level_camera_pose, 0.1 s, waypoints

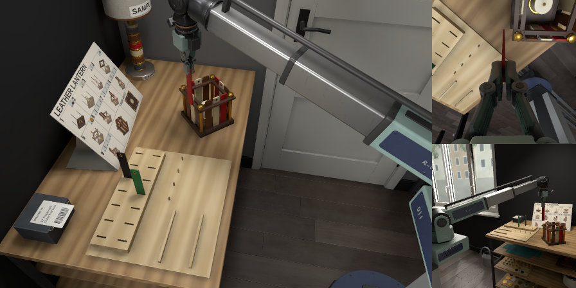R -81 598 875, -1 100 0, 81 0 59, 3. Base. Camera 917, 1 74 68, 100 -1 0
R480650469499600500581500559003 B500500500

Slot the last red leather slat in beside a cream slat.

R483651478500600501581500559000
